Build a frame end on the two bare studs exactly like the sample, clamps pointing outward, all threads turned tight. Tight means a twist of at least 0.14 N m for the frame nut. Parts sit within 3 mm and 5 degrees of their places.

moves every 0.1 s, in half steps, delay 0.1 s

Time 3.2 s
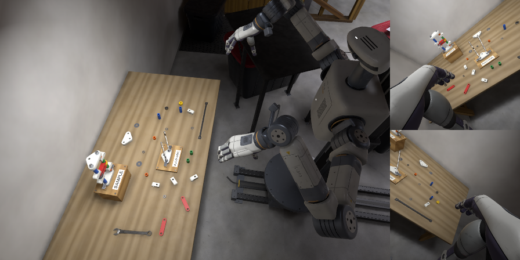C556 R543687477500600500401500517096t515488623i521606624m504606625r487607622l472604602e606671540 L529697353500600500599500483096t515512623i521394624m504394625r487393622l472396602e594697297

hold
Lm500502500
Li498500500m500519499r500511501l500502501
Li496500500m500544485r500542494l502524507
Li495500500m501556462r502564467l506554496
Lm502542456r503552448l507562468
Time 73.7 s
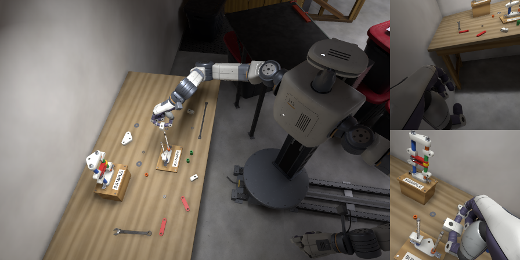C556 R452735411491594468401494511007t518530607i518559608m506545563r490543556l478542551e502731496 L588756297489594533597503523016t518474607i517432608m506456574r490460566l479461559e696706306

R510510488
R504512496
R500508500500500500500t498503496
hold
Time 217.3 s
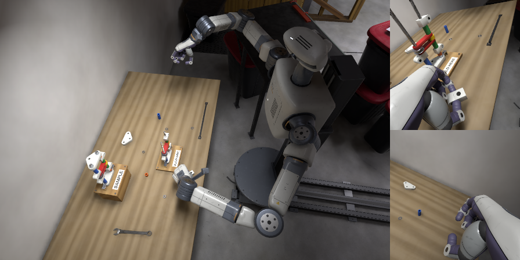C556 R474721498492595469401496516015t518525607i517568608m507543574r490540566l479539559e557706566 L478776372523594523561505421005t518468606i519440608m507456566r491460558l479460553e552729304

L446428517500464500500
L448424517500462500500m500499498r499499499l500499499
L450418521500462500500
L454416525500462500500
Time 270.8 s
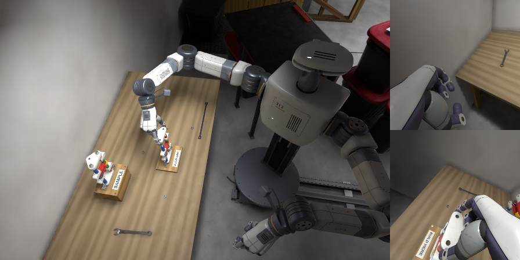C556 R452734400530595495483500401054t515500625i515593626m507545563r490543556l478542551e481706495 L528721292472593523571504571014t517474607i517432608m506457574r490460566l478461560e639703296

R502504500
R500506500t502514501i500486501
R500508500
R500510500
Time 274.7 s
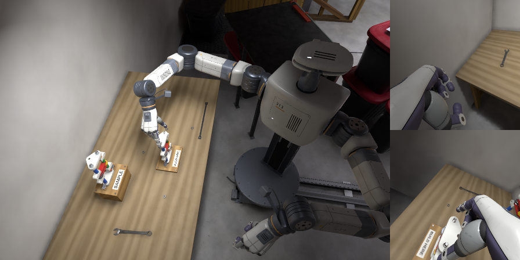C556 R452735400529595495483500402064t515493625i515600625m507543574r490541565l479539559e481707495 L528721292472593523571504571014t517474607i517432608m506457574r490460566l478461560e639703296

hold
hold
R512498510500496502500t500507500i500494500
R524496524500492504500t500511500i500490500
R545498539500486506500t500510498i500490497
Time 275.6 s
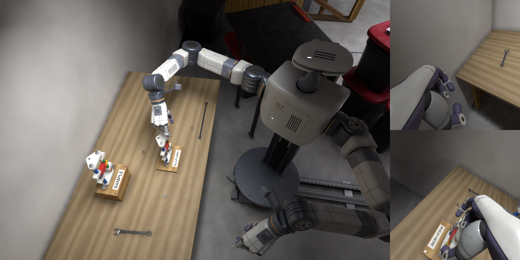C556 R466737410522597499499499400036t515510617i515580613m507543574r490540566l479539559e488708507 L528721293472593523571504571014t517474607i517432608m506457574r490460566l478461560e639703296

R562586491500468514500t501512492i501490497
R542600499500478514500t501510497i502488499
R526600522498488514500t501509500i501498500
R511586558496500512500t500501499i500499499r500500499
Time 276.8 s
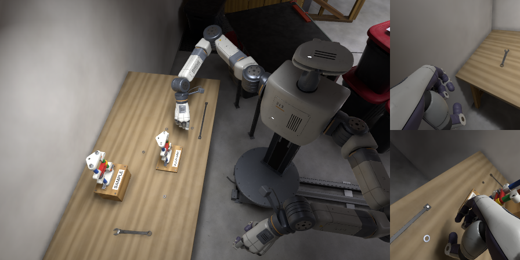C556 R477775442501600500503500400010t517528606i518564607m507543574r490540566l478539560e516706532 L528721293472593523571504571014t517474607i517432608m506457574r490460566l478461560e639702296

R502520512500502502500t500500499i500499500m499500500r500499500l501500500
Rt500504499i500497499m500500498r500500499l500500499
R500504500t500500501i500503501m500500501r500500501l500500501
R500500500t500500501i500502501
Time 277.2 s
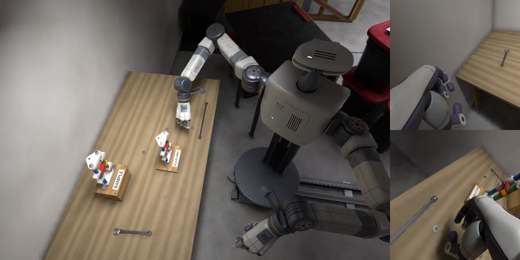C556 R478780446500600500501500400007t518530605i518561607m506543573r490540565l479539559e519706534 L528721292472593523571504571014t517474607i517432608m506457574r490460566l478461560e639702296

hold
hold
R506508500
R514520502
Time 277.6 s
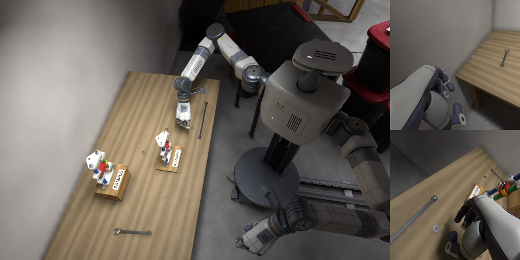C556 R478780446500600500501500400008t518530606i518564608m506543574r490540566l479539560e519706534 L528721292472593523571504571014t517474607i517432608m506457574r490460566l478461560e639702296

R520534504
R522544504
R518546502
R512540500
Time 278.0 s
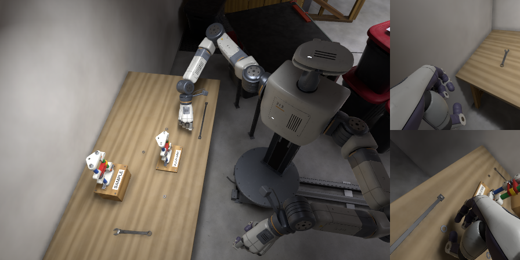C556 R482787447500600500500500400009t518530606i518564608m506543574r490540566l479539560e518705533 L528721293472593523571504571014t517474607i517432608m506457574r490460566l478461560e639702296

R506526500
R504514500
hold
hold
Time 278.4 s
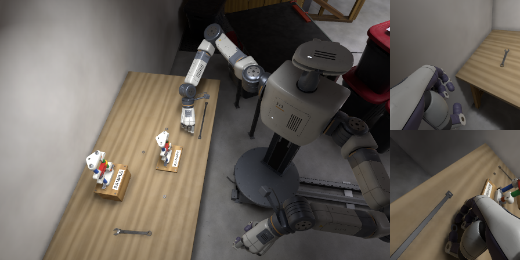C556 R483792447500600500501500400008t518530606i518564608m506543574r490540566l479539560e517705532 L528721292472593523571504571014t517474607i517432608m506457574r490460566l478461560e639702296

hold
hold
R498502500i499501500
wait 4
Rt500505500i500496501
R500502500
Ri501495500
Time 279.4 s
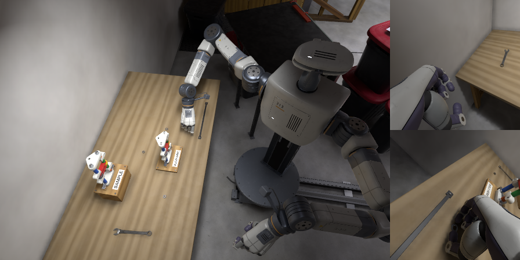C556 R483792446500600500501500400006t518532606i518562608m506543574r490540566l479539560e517705532 L528721292472593523571504571014t517474607i517432608m506457574r490460566l478461560e639702296

Rt500502500i501495500
Rt500497500i500499500
Rt500499499i500498499m500500498r500500498l500500498
Rm500500497r500500497
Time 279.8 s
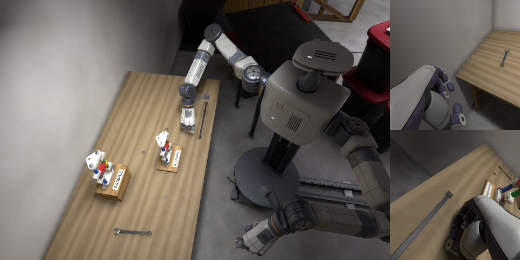C556 R483792446500600500501500400004t517532606i518559607m507543574r490540566l479539560e517705532 L528721292472593523571504571014t517474607i517432608m506457574r490460566l478461560e639702296

Rt500502499i500498499m500500497l500500497
Rm500500497r500500497
Rm500500497l501500498
Rr500501498l501501498
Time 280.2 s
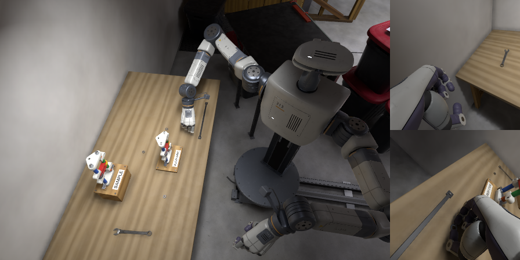C556 R483792447500600500501500400003t517533606i518559607m507543570r490540563l478539557e517705532 L528721292472593523571504571014t517474607i517432608m506457574r490460566l478461560e639702296

R500500500
R500494500r500501499
R500486500
R500480500
R500480498
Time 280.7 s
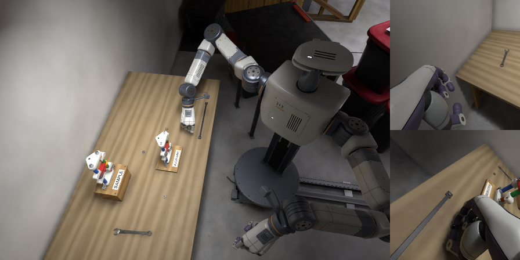C556 R483791447500600500501500400003t517533606i518559607m507543569r490541561l479540555e518705533 L528721292472593523571504571014t517474607i517432608m506457574r490460566l478461560e639702296

R500482492500502500500
R498486482500504498500
R495486460500508500500
R493484436500514500500
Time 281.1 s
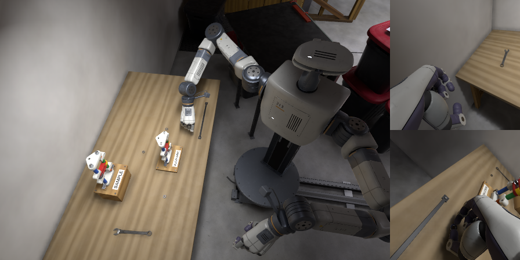C556 R483787444500600500499500400003t517533606i518559607m507543569r490541561l479540555e516704532 L528721293472593523571504571014t517474607i517432608m506457574r490460566l478461560e639702296

R493482414500518500500
R490482396500522500500
R488484388500524500500
R486482386500526500500
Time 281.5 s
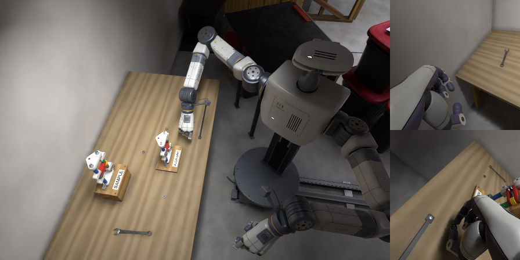C556 R481784429500600500488500401003t517533606i518559607m507543569r490541561l479540555e506706526 L528721293472593523571504571014t517474607i517432608m506457574r490460566l478461560e639702296

R486482388500526500500
R486480388500526500500
R486480388500524500500
R484476388498524500500e434516397
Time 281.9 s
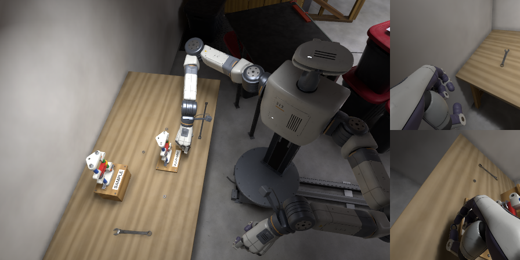C556 R478780404500600501469501405003t517533606i518559607m507543569r490541561l479540555e486712504 L528721293472593523571504571014t517474607i517432608m506457574r490460566l478461560e639702296

R484474392498522500500e444508395
R484468392500522502500e450504391
R482462392500522500500e458502387
R478454398500520500500e468496393
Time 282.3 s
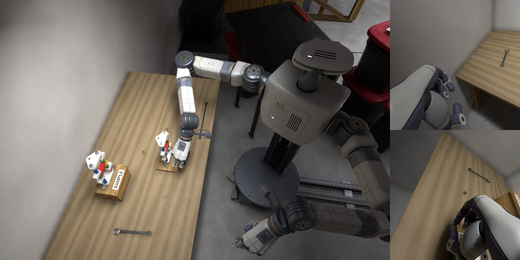C556 R476775384500600500457500410003t517533606i518559607m507543569r490541561l479540555e478713488 L528721293472593523571504571014t517474607i517432608m506457574r490460566l478461560e639702296

R474440406500518500500e476486402
R471430422500516502500e485476420 Le500504500
R465414449500512502500
R460404479500510500500
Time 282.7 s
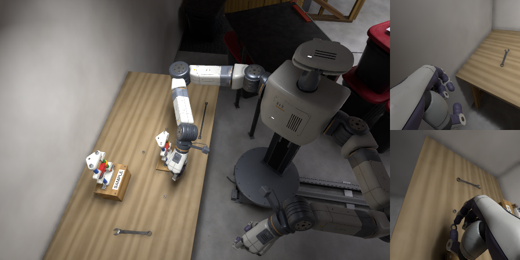C556 R470762364500600501444501417003t517533606i518559607m507543569r490541561l479540555e472709466 L528721292472593523571504571014t517474607i517432608m506457574r490460566l478461560e639702296

R456408521500508500500
R453414553498506500500
R453430579498504500500
R456442589500504500500
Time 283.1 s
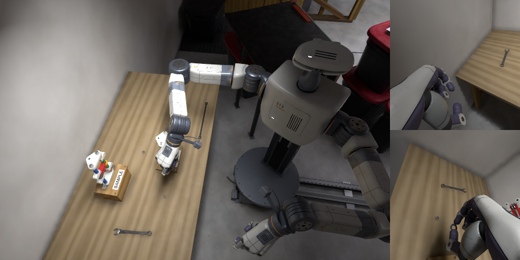C556 R461744369500600500440500420003t517533606i518559607m507543569r490541561l479540555e473704474 L528721292472593523571504571014t517474607i517432608m506457574r490460566l478461560e639702296

R462458591500506500500
R465470587500506500500
R471488577
R479502560502502500500
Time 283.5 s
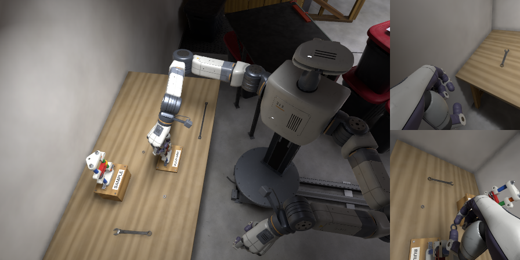C556 R454736384500600499437500422003t517533606i518559607m507543569r490541561l479540555e477704485 L528721292472593523571504571014t517474607i517432608m506457574r490460566l478461560e639702296

R489512536502502500500
R494514516
R498510502
hold
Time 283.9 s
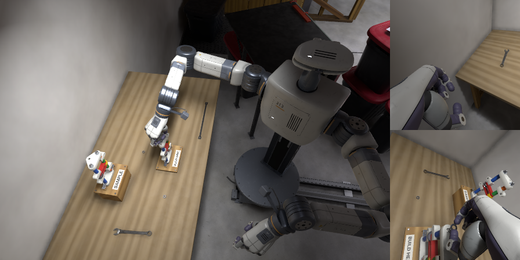C556 R451737393500600500436500423003t517533606i518559607m507543569r490541561l479540555e479705493 L528721293472593523571504571014t517474607i517432608m506457574r490460566l478461560e639702296

hold
R500500500
hold
R500502500
R500504500
R500506500500502500500
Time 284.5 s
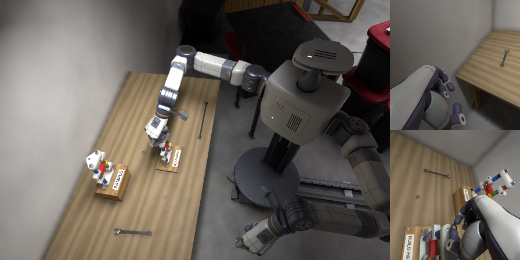C556 R451738393500600500436500423003t517533606i518559607m507543569r490541561l479540555e479705493 L528721292472593523571504571014t517474607i517432608m506457574r490460566l478461560e639702296

R500506500
R500508500
R500508500
R500508502
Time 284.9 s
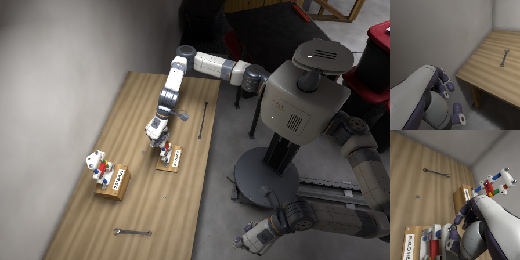C556 R451739393500600500436500423003t517533606i518559607m507543569r490541561l479540555e480706493 L528721292472593523571504571014t517474607i517432608m506457574r490460566l478461560e639702296

R500508502
R500508500
R500508498
R500506498
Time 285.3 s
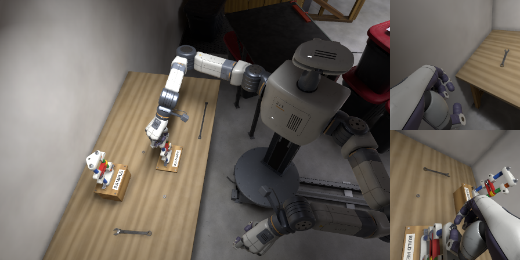C556 R451741393500600500436500423003t517533606i518559607m507543569r490541561l479540555e480706493 L528721293472593523571504571014t517474607i517432608m506457574r490460566l478461560e639702296

R500504500498500500500
hold
hold
hold
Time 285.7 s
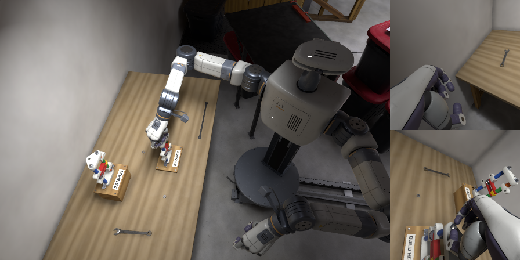C556 R451742393500600500436500423003t517533606i518559607m507543569r490541561l479540555e480706493 L528721293472593523571504571014t517474607i517432608m506457574r490460566l478461560e639702296

R500504500
R500508500
R500508500
R500506500
hold
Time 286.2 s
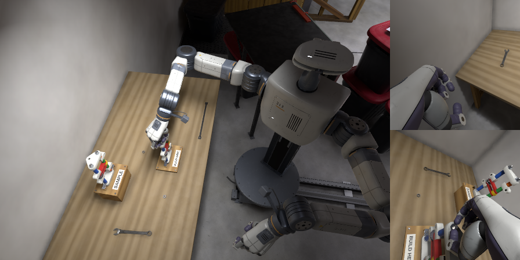C556 R451743393500600500436500423003t517533606i518559607m507543569r490541561l479540555e480707494 L528721293472593523571504571014t517474607i517432608m506457574r490460566l478461560e639702296

hold
hold
Rt500501500
Rt500499500i500499500
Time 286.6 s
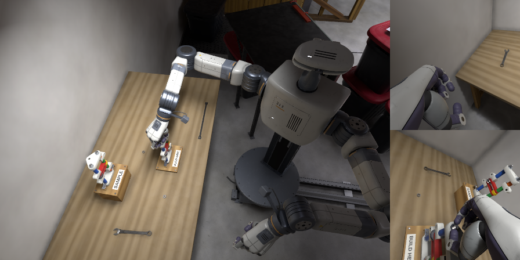C556 R451743393500600500436500423003t517533606i518559607m507543569r490541561l479540555e480707494 L528721292472593523571504571014t517474607i517432608m506457574r490460566l478461560e639702296

Rt500498500i500502500
Rt500495501i499505500
Rt500494501i499508500m500500501r500500501l500500501
Rm500500503r500500502l500500502
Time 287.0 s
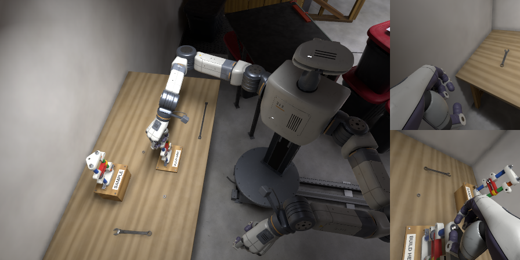C556 R451743393500600500436500423008t517530607i518562607m507543569r490541561l479540555e480707494 L528721292472593523571504571014t517474607i517432608m506457574r490460566l478461560e639702296

Rt500498499m500500504
Rm500500504r500500502l500500502
Rr500500502
hold
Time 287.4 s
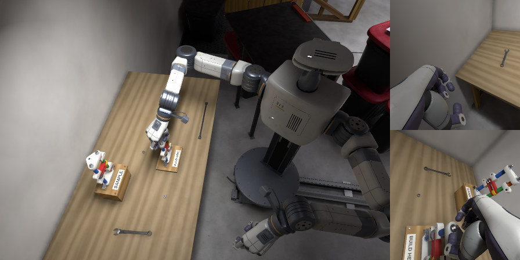C556 R451743393500600500436500423013t517527606i517567608m507543573r490541564l479540558e480707494 L528721292472593523571504571014t517474607i517432608m506457574r490460566l478461560e639702296

Rr500500502l500499501
hold
R498496502r500499501
R494488506l500499501
R492482500500504500500
R492482488500512500500e494486482
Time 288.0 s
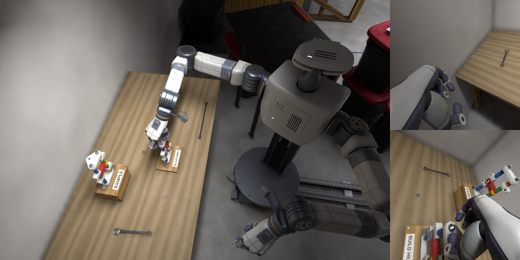C556 R450741394500600500435500424013t517527606i517567608m507543574r490540566l478539559e480706494 L528721293472593523571504571014t517474607i517432608m506457574r490460566l478461560e639702296

R501496462500522500500
R519522434500532500500
R527548416498538498500
R522564412498540498500
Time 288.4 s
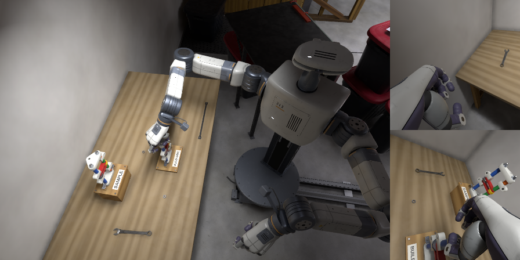C556 R453744383501600499421500438013t517527606i517567608m507543574r490540566l478539560e475705482 L528721292472593523571504571014t517474607i517432608m506457574r490460566l478461560e639703296

R509572418498540500500
R493578426498540500500
R481578438498540500500
R475572450498540500500
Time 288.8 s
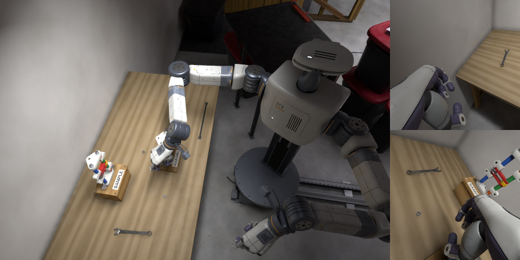C556 R453757369501600498409500459014t517527606i517567608m507543574r490540566l478539560e472708467 L528721292472593523571504571014t517474607i517432608m506457574r490460566l478461560e639703296

R481562458496540502500e499518430
R489548466496540502500e503516434 Le502500500
R499536468498538502500
R508534472498536500500
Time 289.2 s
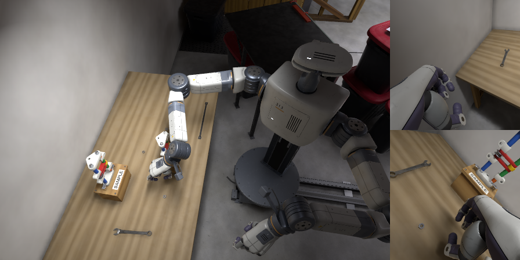C556 R449769361500600496401499486014t517527606i517567608m507543574r490540566l478539560e472713452 L528721292472593523571504571014t517474607i517432608m506457574r490460566l478461560e639704296

R512538476498530500500
R510540476498524500500
R506538480500514502500
R504528488
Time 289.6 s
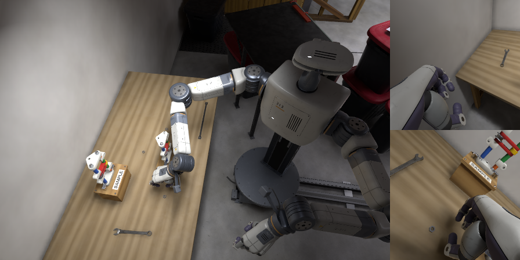C556 R451778355498600495400499506014t517527606i517567608m507543574r490540566l478539560e474718439 L528721292472593523571504571014t517474607i517432608m506457574r490460566l478461560e639703296

R502516496500502500500
hold
hold
hold
R498508494
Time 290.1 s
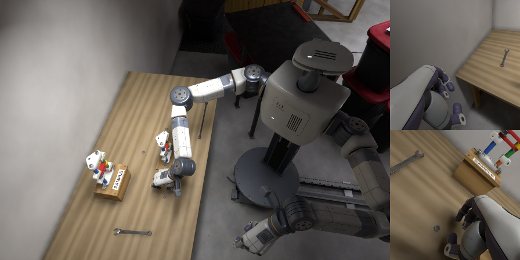C556 R452780354498600495400499507014t517527606i517567608m507543574r490540566l478539560e475719438 L528721292472593523571504571014t517474607i517432608m506457574r490460566l478461560e639703296

R498518486
R498534478
R498544476e510514472
R498546480
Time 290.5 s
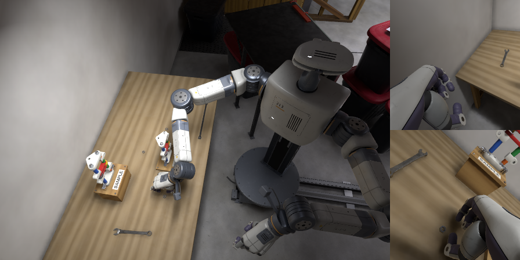C556 R451786351498600495400499507014t517527606i517567608m507543574r490540566l478539560e476722434 L528721292472593523571504571014t517474607i517432608m506457574r490460566l478461560e639703296

R500538488
R500526494
R500514498
R500506500
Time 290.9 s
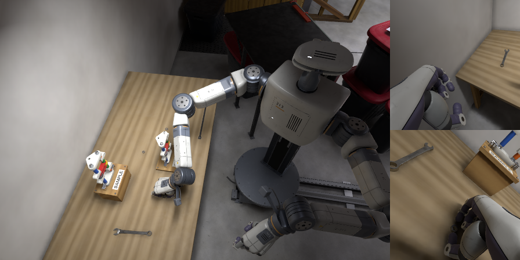C556 R451791349498600495400499507014t517527606i517567608m507543574r490540566l478539560e477724431 L528721293472593523571504571014t517474607i517432608m506457574r490460566l478461560e639703296

hold
R500500500
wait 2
Rt500505500i500495500
hold
Ri501495500
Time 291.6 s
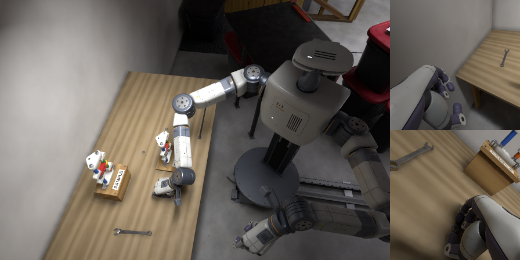C556 R451792349498600495400499507010t517529606i517565608m507543574r490540566l478539560e477725431 L528721292472593523571504571014t517474607i517432608m506457574r490460566l478461560e639703296

Ri501495500
Rt500501500i501495500
Rt500498500i500495500
Rt500496500i500495500
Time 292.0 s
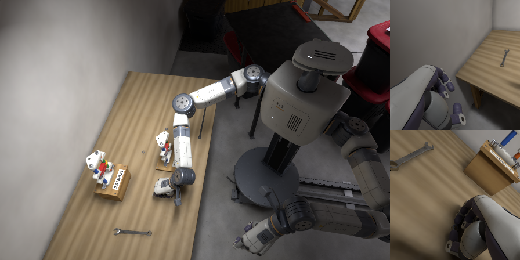C556 R451792349498600495400499507005t517532606i519560608m507543574r490540566l478539560e477725431 L528721292472593523571504571014t517474607i517432608m506457574r490460566l478461560e639703296

Ri500495500
Ri501495500
Rt500501500i500499500
Rt500504499i500499498m500500499r500500499l501501499
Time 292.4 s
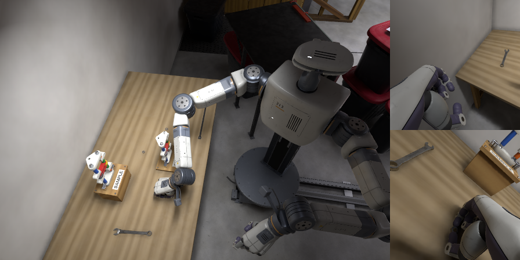C556 R451792349498600495400499507006t517528606i519554608m507543574r490540566l478539560e477725431 L528721292472593523571504571014t517474607i517432608m506457574r490460566l478461560e639703296

Rm500500497r500500497l501500497
R500496500i500497498
R500488502m500500497r500500497l500500497
R500472506500498500500m500500497r500500497
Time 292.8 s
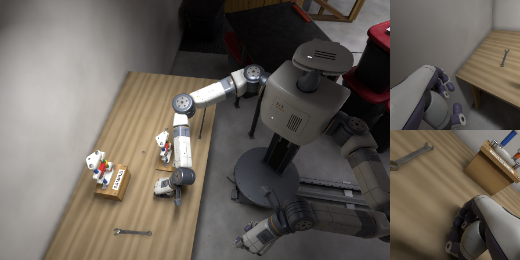C556 R451791349498600495400499507003t517531606i519555608m507543571r490540563l479539557e477725431 L528721292472593523571504571014t517474607i517432608m506457574r490460566l478461560e639703296

R500454516500494500500l500501498
R499438530500488500500
R497426546500480500500m500501498r499501499l500501499e479460566
R497420556500472500500e479452582
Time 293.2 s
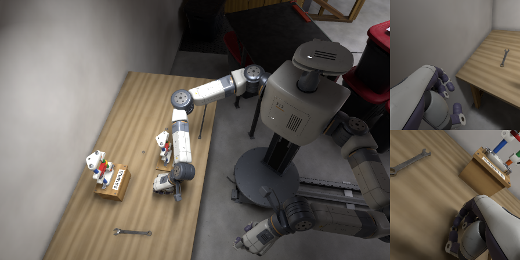C556 R451782353498600495400498501003t518531606i519555608m507543568r490540561l479540555e474719440 L528721292472593523571504571014t517474607i517432608m506457574r490460566l478461560e639703296

R497416558500468500500
R499416556500466500500
R499410552500466500500
R499412550500464498500
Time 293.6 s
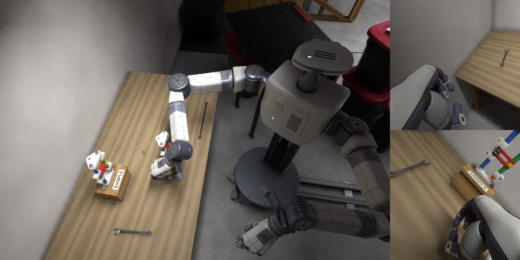C556 R450767363499600494402498482004t518531606i519555608m507544567r490541560l478540554e472712454 L528721293472593523571504571014t517474607i517432608m506457574r490460566l478461560e639703296

R499414550502466498500
R499418554500466500500
R499420560500468500500e515470582
R497426566500468500500e519478584
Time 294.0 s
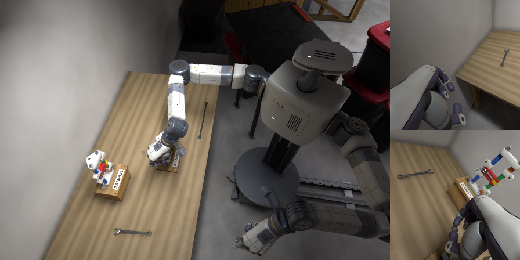C556 R450749373500600495409498459004t518531606i519555608m507544567r490541560l478540554e473707470 L528721292472593523571504571014t517474607i517432608m506457574r490460566l478461560e639703296

R497432568500470500500
R497452562500474500500
R497474552500478500500
R497492536500484498500
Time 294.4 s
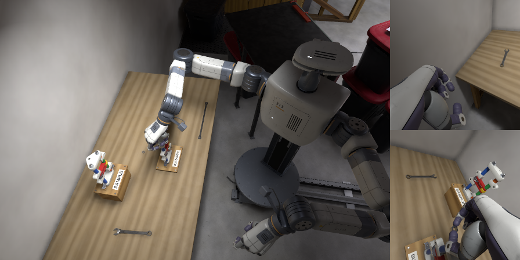C556 R450736387501600494419498441004t518531606i519555608m507544567r490541560l478540554e477704486 L528721293472593523571504571014t517474607i517432608m506457574r490460566l478461560e639703296

R498506518502492498500
R498510506
R500508500
R500502500500500500500
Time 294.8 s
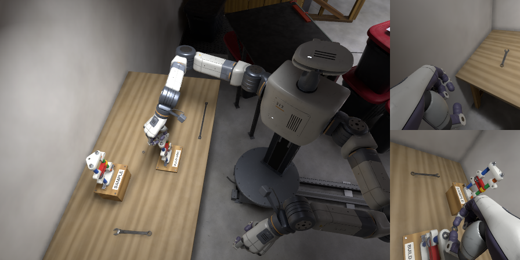C556 R449736392502600495424499435004t518531606i519555608m507544567r490541560l478540554e479705491 L528721292472593523571504571014t517474607i517432608m506457574r490460566l478461560e639703296

hold
hold
R502502500
R504506502
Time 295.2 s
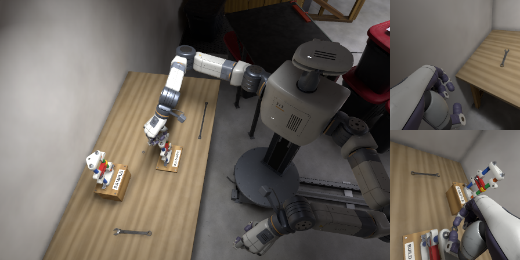C556 R450736392502600495424498435004t518531606i519555608m507544567r490541560l478540554e479705491 L528721292472593523571504571014t517474607i517432608m506457574r490460566l478461560e639703296

R504510504498502500500
R504510504
R502510504
R502510502
